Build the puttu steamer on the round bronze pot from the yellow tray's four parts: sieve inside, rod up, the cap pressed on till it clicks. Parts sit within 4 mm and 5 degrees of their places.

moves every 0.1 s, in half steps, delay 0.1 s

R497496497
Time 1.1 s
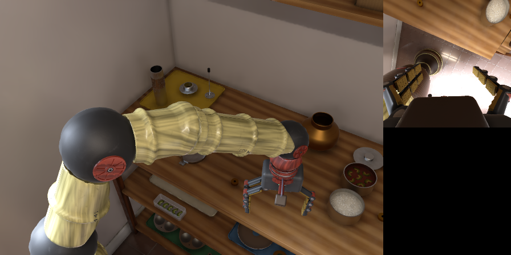C546 R544715381500600500598500482132e461597339

B502500500
B507501500
R498498501 B513502500
B520503500
B527504500
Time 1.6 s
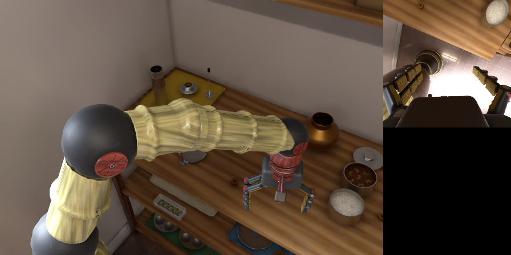C546 R545715384500600500598500482132e461597342

B533505500
B537505500
B541506501
B544506501
B546507500
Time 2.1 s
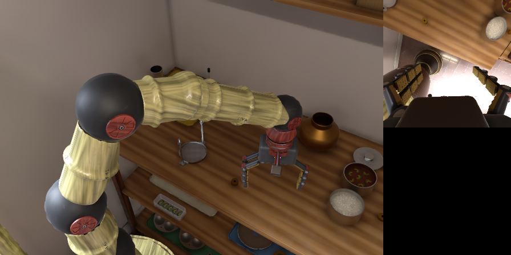C546 R545715404500600500598500482132e462597360

B547507500
B547507500
B545506500
B543506500
B540506501
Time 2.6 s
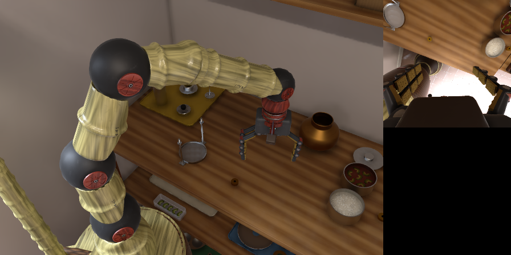C546 R546715428500600500598500482132e462597384

B535505501
B530504500
R496496495 B524503500
B518503500
B511502500
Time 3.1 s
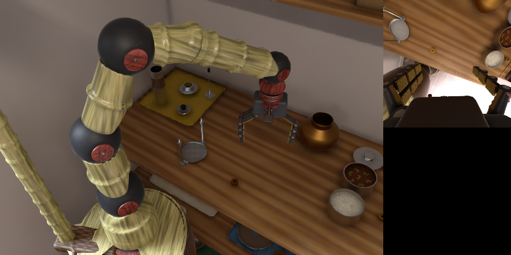C546 R547715445500600500598500482132e463597401

hold
hold
hold
hold
hold
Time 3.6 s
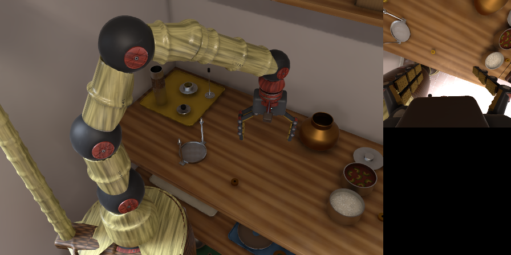C546 R547715446500600500598500482132e463597404

R488492520500500500460
R480482539500500500460
R472472564500500500460
R467466583
R465464596
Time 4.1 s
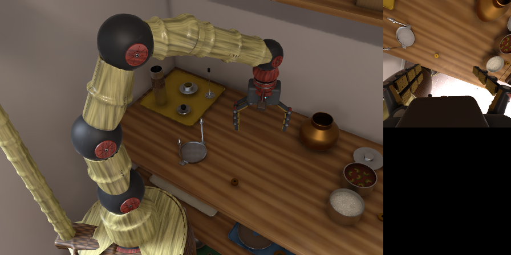C546 R543711456500600500598500482132e462597406

R464464599503500500460
R464472599503500500460
R461482601501500502460
R458494601501500502463
R454506599
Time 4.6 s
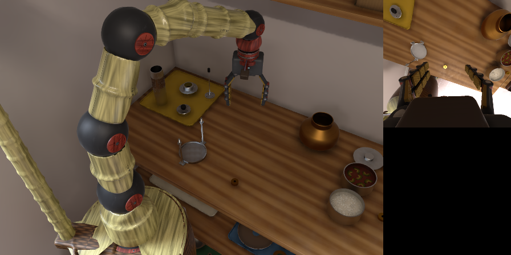C546 R533705483500600499598500482095e463598414

R450520594
R448532591
R446542585
R445550581
R444554577
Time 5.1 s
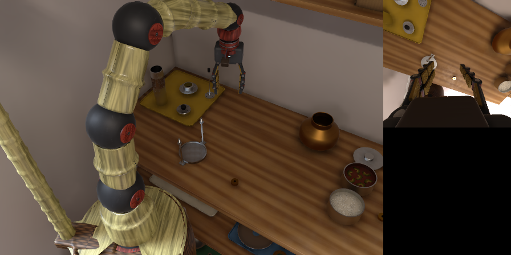C546 R521713508500600499598500482072e465602428

R443558572
R442560571
R439558570
R438554573
R438546576
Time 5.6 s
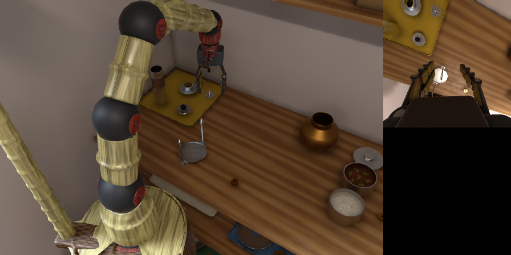C546 R506729528500600499598500482072e465609443

R438538582
R439526586
R442512591
R448498594
R453488598502500499500
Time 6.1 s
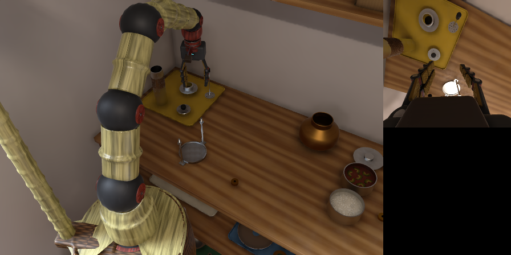C546 R490736551500600499598500482072e461619459

R460482600
R465488600
R471500598
R478520587
R482540574
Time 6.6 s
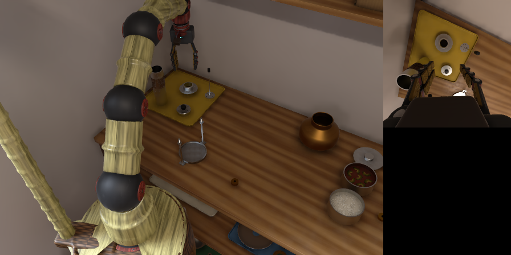C546 R480735578501600499598499482072e458634477

R487564560
R488580549
R491590536
R493588526
R497570515
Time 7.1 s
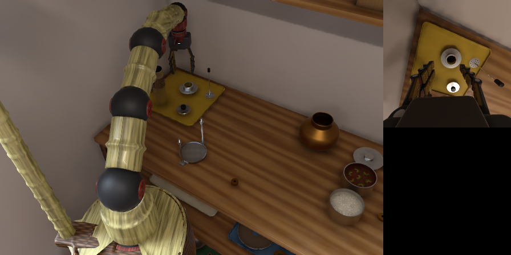C546 R476755592500600499598499482072e457655491

R499548508
R500524503
R500512497
hold
R503500497
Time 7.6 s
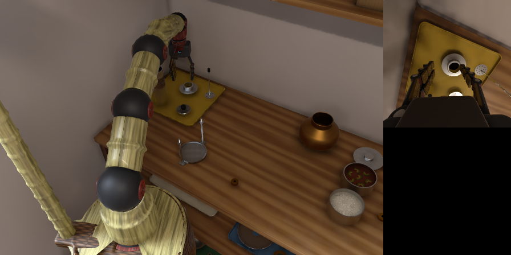C546 R475765595500600499598499482072e457663495

R502498499
hold
hold
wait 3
R503494495
R504492492
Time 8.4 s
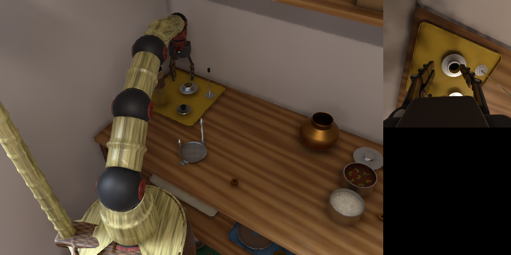C546 R475765595500600500598499482072e457664495

hold
hold
hold
R502498496
R514502486
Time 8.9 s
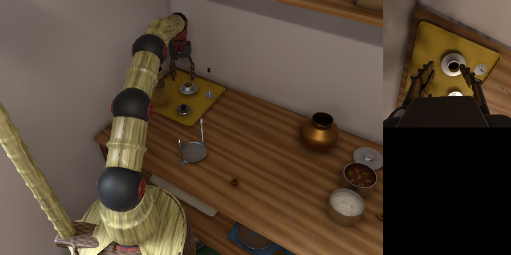C546 R476764594500600500598499482072e457663495

R526508479501500502500
R529518476
R520528481
R508534488
R502530496500500500460
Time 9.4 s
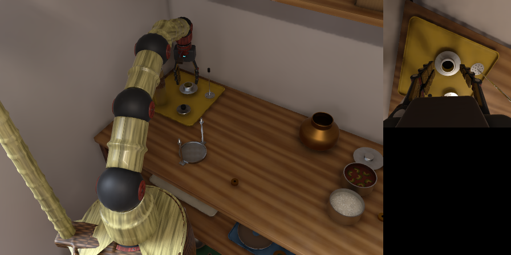C546 R481769591500600500598500482072e460661493

R500518497500500500460
R500506497500500500460
R502498496
hold
R500496497500500500460
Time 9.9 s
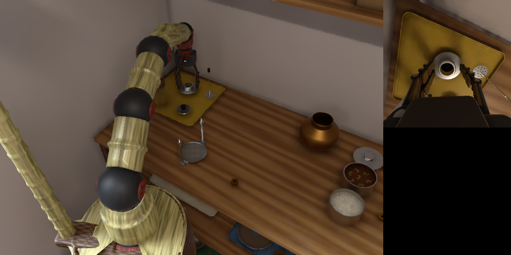C546 R481774591500600500598500482069e460664494

R500498497500500500460
R500498497500500500460
R502498496501500502490
R502498496501500502490
R500498497500500500490
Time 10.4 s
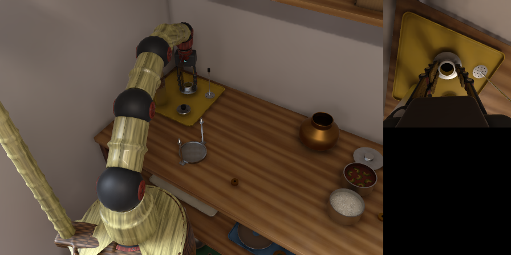C546 R481774591500600500598500482047e460664494

R500498497
hold
hold
R502474496
R502448496
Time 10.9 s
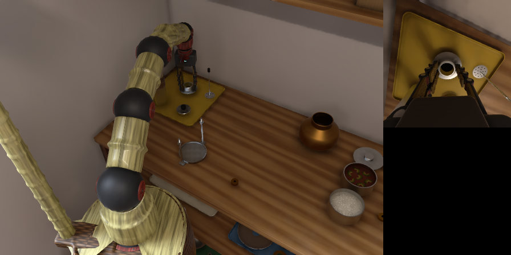C546 R481774591500600500598500482047e460664494

R503414497
R502394493501500502500
R506382492
R511382488500500503500
R516390482
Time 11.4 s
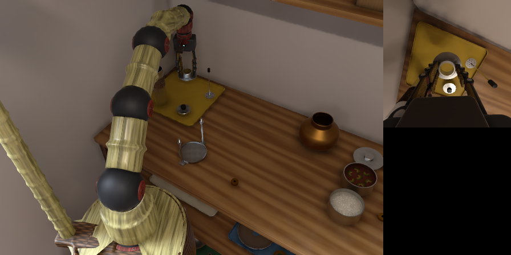C546 R482750590499600501598501482047e460653490

R523398474
R534416459
R546436442500500503500
R559458426
R568474416
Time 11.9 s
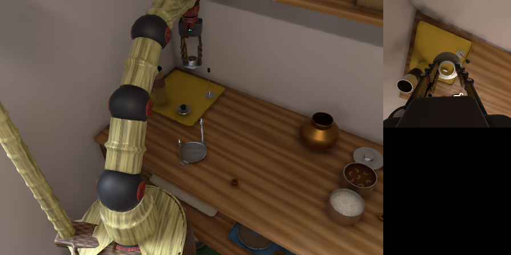C546 R490729580497600501598503482047e463638481

R572490411500500503500
R573498409
R573504412
R573504412
R573506412498500501500
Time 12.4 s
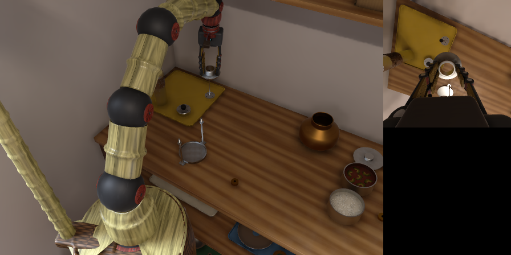C546 R509729557495600502598505482047e470626465

R574504414
R574504414498500501500
R576502415
R577500417498500501500
R577500420
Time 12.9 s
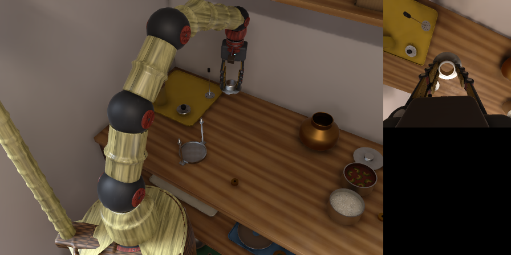C546 R529731535494600501598506482047e478620454

R579498423500500500500
R582496423500500500500
R584494426501500502500
R587494429
R590492437
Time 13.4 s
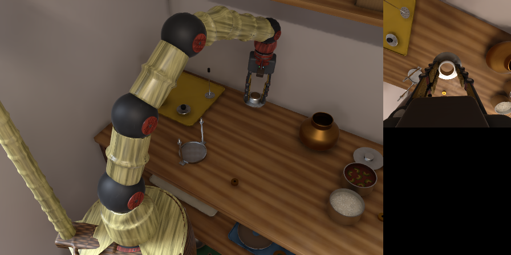C546 R551731515492600502598508482047e488619444

R593490443498500501500
R597492452
R603492462
R607492480
R606494497500500500500
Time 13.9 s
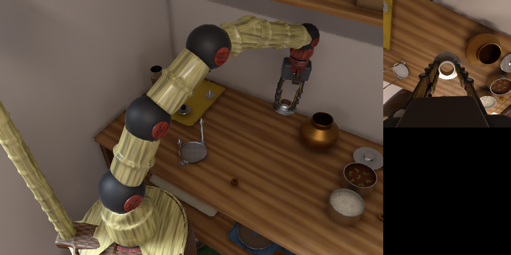C546 R578730502490600502598510483047e502626441

R598502516
R587508527502500499500
R568512527502500499500
R551510518
R532508505
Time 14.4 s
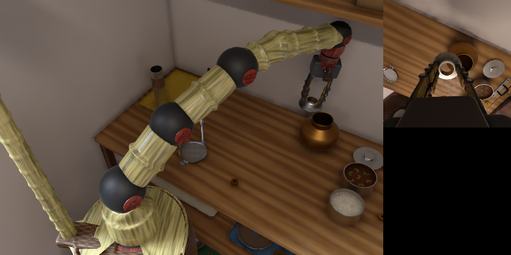C546 R601733507489599502598511483047e520647447

R519502495
R508500494
R503498495
hold
hold
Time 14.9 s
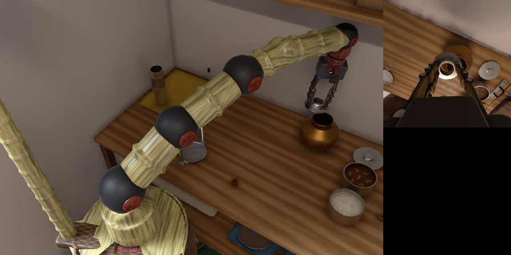C546 R606734506490599502598511483047e524654448

hold
hold
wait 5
R493494498
R492494499
hold
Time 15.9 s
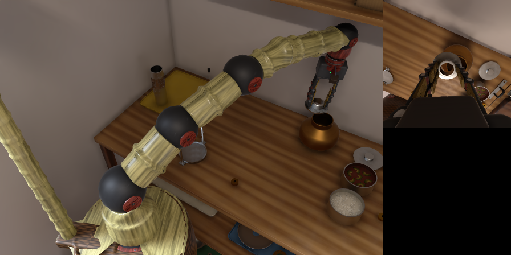C546 R606734507490599502598511483047e524654448

hold
hold
R502504490
R510510484
R517518476
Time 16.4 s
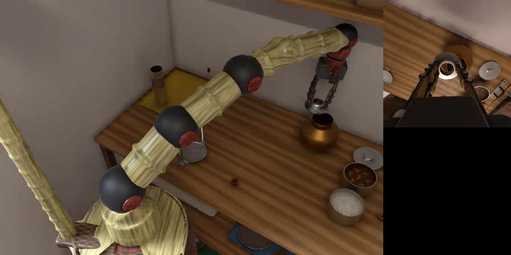C546 R606735506490599502598510483047e524654448

R520520474
R517524476
R513524481
R506520488
R501512494
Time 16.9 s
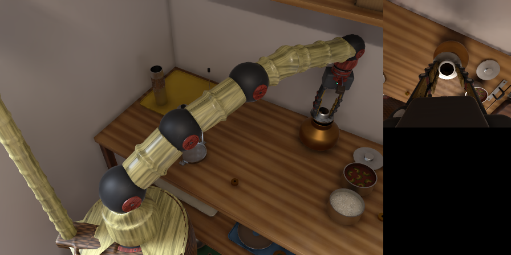C546 R612742501489599502598511483047e528659446

R500502497500500497500
R500498497499500496500
R499498498498500491500
R494502499499500486500
R490502498499500486500
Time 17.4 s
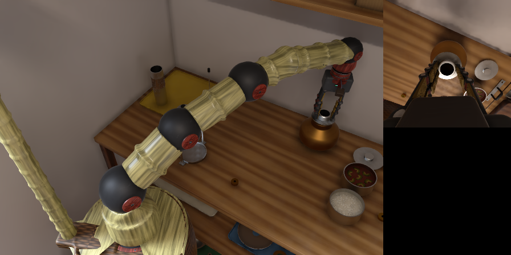C546 R613745501494600501598506482047e527658446

R490502498498500491500
R493504498499500496500
R496506498500500500522
R496502498
hold
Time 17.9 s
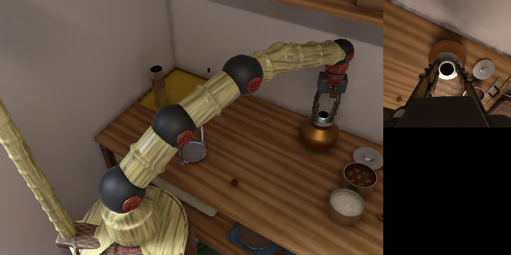C546 R612746501500600500598500482047e524652446

hold
hold
hold
hold
hold
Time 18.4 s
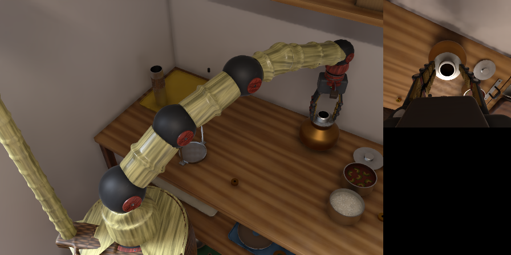C546 R612747501500600500598500482069e524653446

hold
hold
R497476500
R494456499
R487446506
R470454514
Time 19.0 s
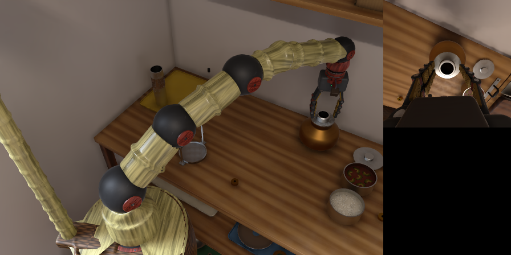C546 R612743501500600500598500482069e523651446

R448460532
R427464546
R415468557
R410472558500500500467
R410478558
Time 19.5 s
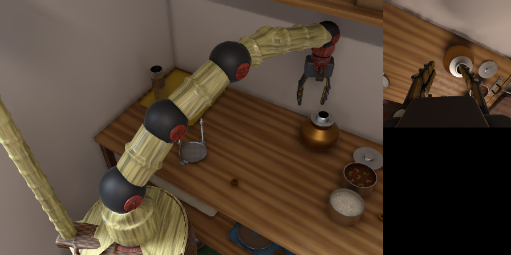C546 R598733511500600500598500482069e514642449

R410482558
R409488559
R407492557
R407496557
R407498557
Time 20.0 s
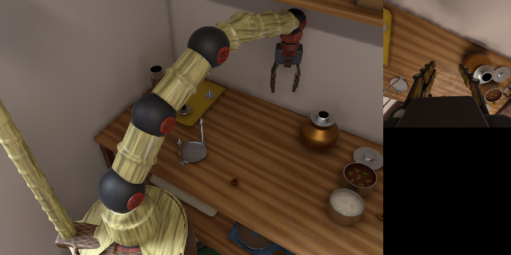C546 R574730527500600500598500482061e501634454

R409498559
R409502559
R410502560
R408502562
R408502562
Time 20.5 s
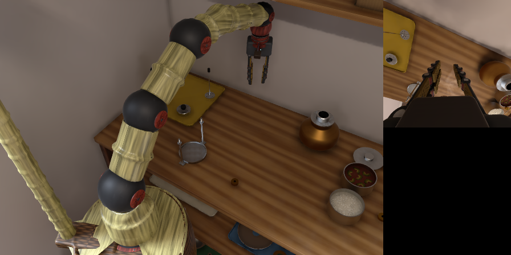C546 R551731543500600500598500482036e490632461

R411500562
R412498563
R414496565
R414498565
R415494567
